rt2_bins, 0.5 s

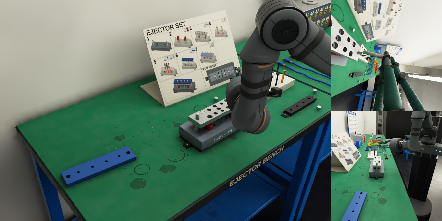R 403 -341 209, -25 -96 -13, 72 -27 64, 14. Base. Camera 790 575 722, -13 -82 -56, -99 16 0

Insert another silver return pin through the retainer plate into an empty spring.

0 132 130 107 124 165 130 239 128 128 128
